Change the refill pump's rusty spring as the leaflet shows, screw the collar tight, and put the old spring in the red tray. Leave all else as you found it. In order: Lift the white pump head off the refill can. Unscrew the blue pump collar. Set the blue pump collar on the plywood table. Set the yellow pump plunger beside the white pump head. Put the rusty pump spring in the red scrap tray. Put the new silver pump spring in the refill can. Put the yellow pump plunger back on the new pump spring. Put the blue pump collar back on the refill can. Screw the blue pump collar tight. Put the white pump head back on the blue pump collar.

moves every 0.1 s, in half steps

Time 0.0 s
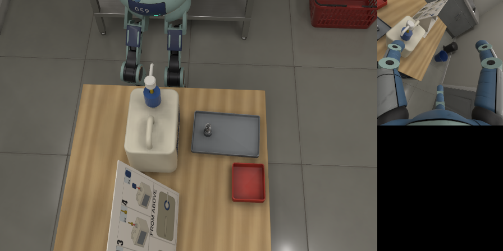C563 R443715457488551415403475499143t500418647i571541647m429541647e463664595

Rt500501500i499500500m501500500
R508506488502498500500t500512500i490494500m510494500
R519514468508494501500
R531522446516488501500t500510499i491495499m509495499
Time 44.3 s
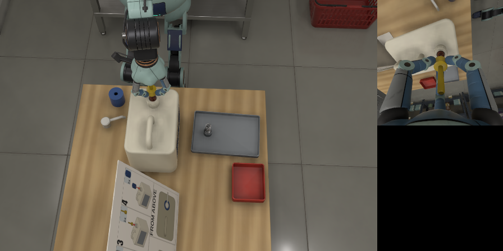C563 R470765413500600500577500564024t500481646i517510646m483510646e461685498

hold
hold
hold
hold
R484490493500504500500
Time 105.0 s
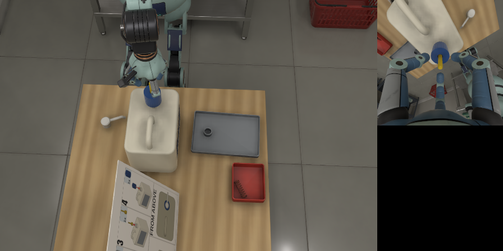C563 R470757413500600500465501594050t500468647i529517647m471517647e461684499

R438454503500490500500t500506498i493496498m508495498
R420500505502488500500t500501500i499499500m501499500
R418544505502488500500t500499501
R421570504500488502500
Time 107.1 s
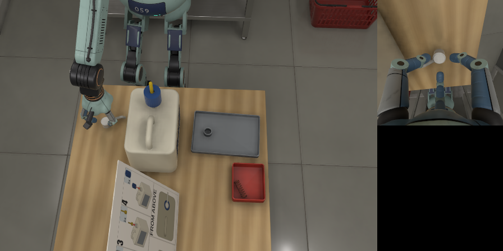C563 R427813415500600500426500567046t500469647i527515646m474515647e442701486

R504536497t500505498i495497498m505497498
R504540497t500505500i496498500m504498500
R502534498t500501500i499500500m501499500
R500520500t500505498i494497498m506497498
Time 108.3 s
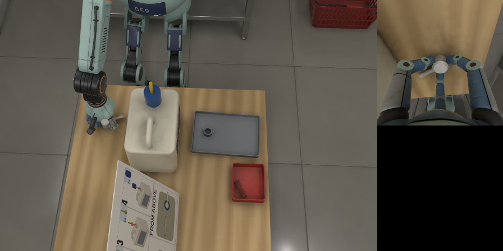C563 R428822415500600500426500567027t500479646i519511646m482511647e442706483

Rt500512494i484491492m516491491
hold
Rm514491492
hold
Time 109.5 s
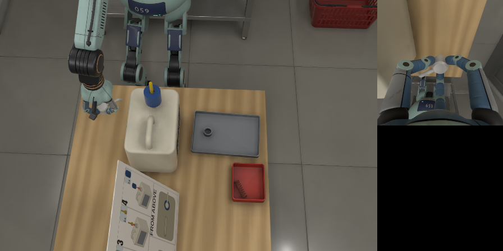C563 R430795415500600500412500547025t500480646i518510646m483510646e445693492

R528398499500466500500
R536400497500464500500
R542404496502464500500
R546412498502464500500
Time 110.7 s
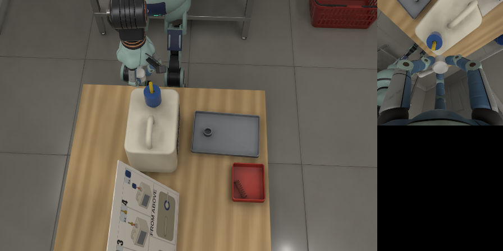C563 R466747413500600500405500468025t500480646i518510646m483510646e460683500

R534516498500480500500
R516516499500490500500
hold
hold
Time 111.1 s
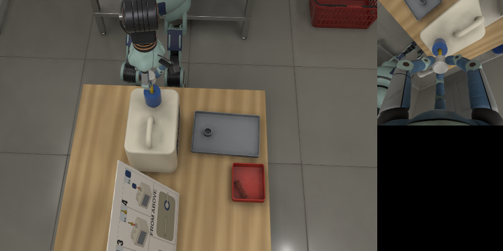C563 R470749413500600500408500460025t500480646i518510646m483510646e462684499

hold
hold
R498514502t500512495i484490492m516490491
R499524504i483490491m517490490
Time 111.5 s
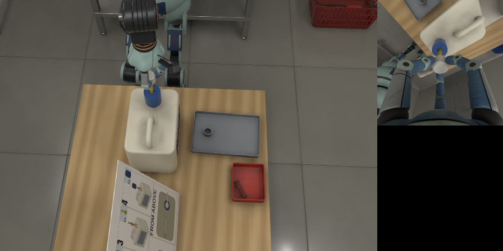C563 R470751413500600500408500460025t500480646i518510646m483510646e461683500

R500522502
R500518502t500513494m517490490
R500516500
R500516500
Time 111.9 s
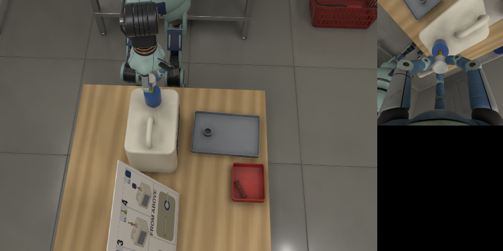C563 R470754413500600500408500460024t500480646i518510646m483509645e461683500

R500520500
R500522500
R500524500
R500528500
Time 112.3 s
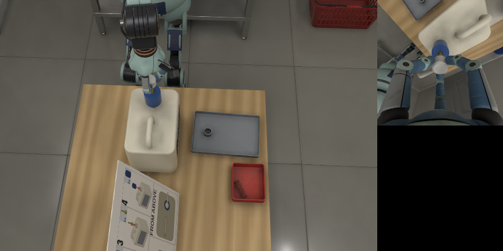C563 R470757413500600499408500460024t500480646i518510645m483509645e461683500

hold
hold
hold
R500512498
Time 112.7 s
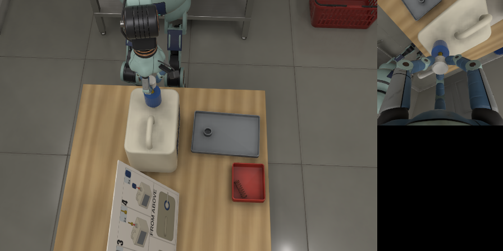C563 R470757413500600499408500460024t500480645i518510645m483509645e461683500

R500504498
R500498500
R500494500
R500492500
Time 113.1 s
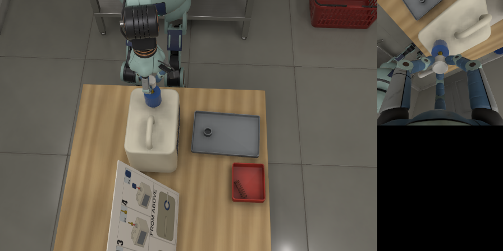C563 R470756413500600500408500460024t500480646i518510645m483509645e461683500

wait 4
Rt500507497i491495496m509495496
Rt500501500i499500500m501500500
Rt500498500i502501500m498501500
Rt500496500i503502500m497502500
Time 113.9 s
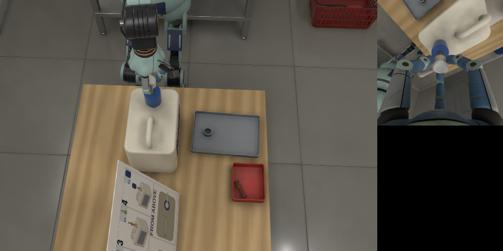C563 R470756413500600500408500460029t500477646i520511646m481511646e461683500

Rt500496499i504502499m496502499
Rt500497500
Rt500498500i503501500m497502500
Rt500498501i502501501m497502501
hold
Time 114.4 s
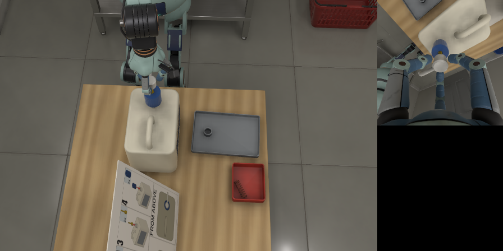C563 R470755413500600500408500460038t500473646i524513646m477513646e461683500

Rt500498501i501501501m498501501
R500488500t500499500
R500468500
R501456504494502499500t500488500i510506500m490506500
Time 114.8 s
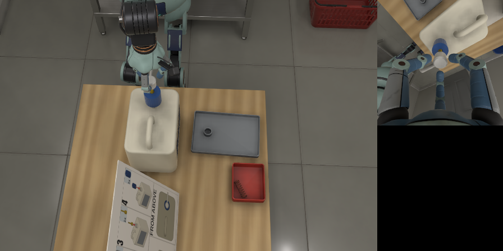C563 R470751413500600499408500460041t500472647i525514647m476514646e461683500

R499452508483506497500t500485500i513508500m487507500
R499454516475508496500
R498458523471510497500
R497462529471510495500
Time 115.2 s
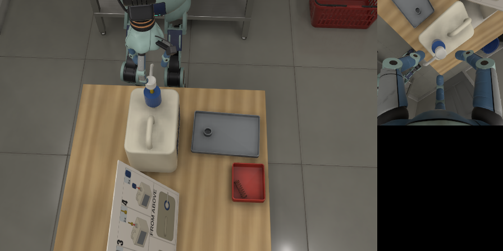C563 R470741416502598480406495467070t500457647i537521647m463521646e460673513

R496466535469510496500m499501500
R497468537469512496500
R497470539470510493500
R497472539470510491500
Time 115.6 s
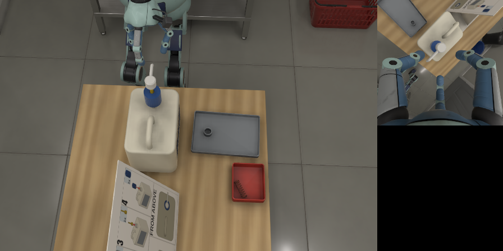C563 R469734424503591458403493476071t500457647i538522647m463521646e457663533

R497476541470510491500
R498478543470508491500
R498482543472508491500
R497488537476508492500
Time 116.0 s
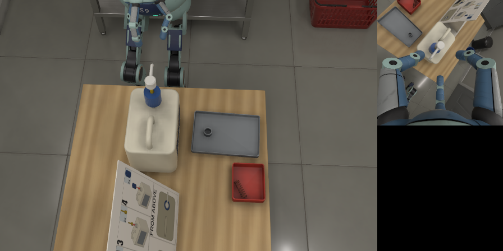C563 R469729433506579439401495484071t500457647i538522647m463521646e455659553

R496496525483506495500
R499500514489502498500
hold
hold
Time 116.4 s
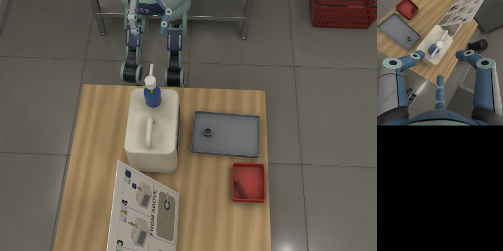C563 R468729435506574433401495486071t500457647i538522647m463521646e454659561

hold
hold
hold
hold
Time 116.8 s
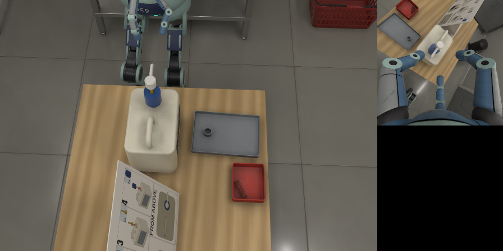C563 R468729435506574433401495486071t500457647i538522647m463521646e454659560

hold
hold
hold
hold
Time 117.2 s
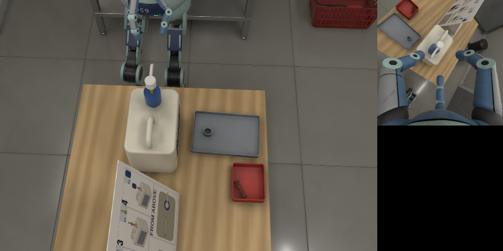C563 R468729435506574433401495486071t500457647i538522647m463521646e454659560

done
